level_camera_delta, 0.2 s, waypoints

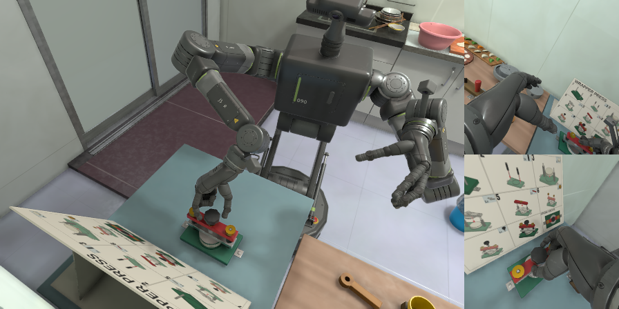R -17 613 392, 5 91 -42, -99 0 -10, 31, tips 15 15 124, 15 79 125, 6 43 74, -10 42 65, -21 40 59. L 330 420 375, -88 40 -27, -26 9 96, 96, tips 15 12 123, 21 -106 124, 4 -106 125, -13 -107 122, -28 -104 102. Camera 1515, 4 71 71, 100 -6 0

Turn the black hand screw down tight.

R500493502500500500509t500491500i499508500m500500500r500500501l500500500 L500500500500500500500
